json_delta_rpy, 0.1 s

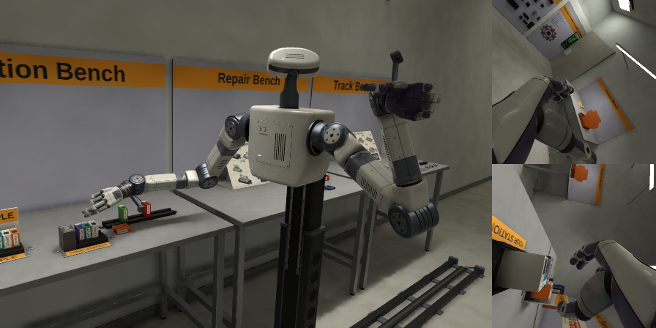R 562 -555 132, 79 -45 -42, 57 79 21, 63, tips 14 8 124, 24 86 125, 7 86 125, -10 40 66, -22 39 60. L 431 528 655, 100 -5 7, -5 -100 1, 96, tips 15 12 123, 21 -106 124, 4 -106 125, -13 -107 122, -28 -104 102. Camera 1144 797 654, -72 -66 -22, -68 73 4

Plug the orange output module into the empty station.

{"right": {"position": {"x": -3.0, "y": -0.6, "z": 1.5}, "rotation": {"roll": 1.0, "pitch": -2.1, "yaw": -3.4}}}
